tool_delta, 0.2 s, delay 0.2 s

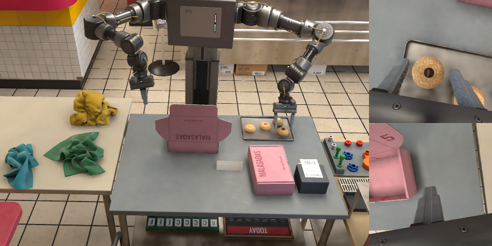R -186 1100 1559, 16 94 -31, -99 16 -1, 0. L 508 1259 1565, -2 87 -50, -100 1 5, 69. Camera 2092, 0 62 78, 100 0 0

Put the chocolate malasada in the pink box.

R500500500500500500501 L488499519500500500500
